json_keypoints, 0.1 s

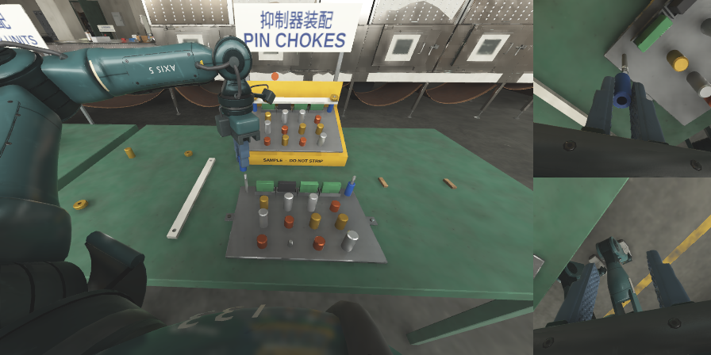R 341 -331 1053, 0 0 -100, -30 -96 0, 50. L 421 229 969, 0 0 -100, -63 -78 0, 17. Base. Head 23 40. Camera 108 32 1218, 71 30 -64, 39 -92 0
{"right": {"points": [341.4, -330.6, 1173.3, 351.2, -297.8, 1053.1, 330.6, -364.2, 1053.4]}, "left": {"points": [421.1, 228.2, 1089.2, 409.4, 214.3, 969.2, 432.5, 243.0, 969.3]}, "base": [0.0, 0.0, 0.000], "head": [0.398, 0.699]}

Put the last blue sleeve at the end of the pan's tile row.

{"right": {"points": [341.2, -329.9, 1173.3, 351.0, -297.2, 1053.1, 330.5, -363.7, 1053.5]}, "left": {"points": [422.3, 224.2, 1084.2, 416.0, 216.6, 964.2, 428.7, 232.2, 964.2]}, "base": [0.1, 0.0, 0.000]}
